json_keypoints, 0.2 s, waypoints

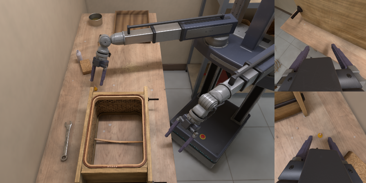R 734 -508 53, 51 14 -85, 26 -97 0, 56. L 732 49 74, 64 -11 -76, -17 -99 0, 80. Camera 1153 228 966, -45 -44 -78, -70 72 0
{"right": {"points": [672.7, -525.1, 154.5, 724.2, -471.9, 52.7, 743.8, -544.8, 52.6]}, "left": {"points": [655.3, 62.7, 165.1, 723.1, -0.1, 73.7, 740.3, 98.4, 73.4]}}

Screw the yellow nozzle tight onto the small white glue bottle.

{"right": {"points": [695.6, -518.1, 146.2, 731.8, -469.3, 36.1, 751.5, -542.2, 36.1]}, "left": {"points": [655.6, 62.6, 165.0, 723.4, -0.2, 73.6, 740.6, 98.3, 73.3]}}
